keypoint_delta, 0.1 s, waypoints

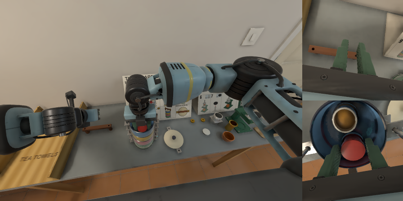R -39 396 233, 1 100 0, 100 -1 9, 46. L -280 399 306, -9 74 67, 99 1 12, 17. Base. Head -7 45. Camera 570, 0 71 71, 100 0 0

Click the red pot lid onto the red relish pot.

R500500499504499501495500501 L500500499502499501502499501 B500500500
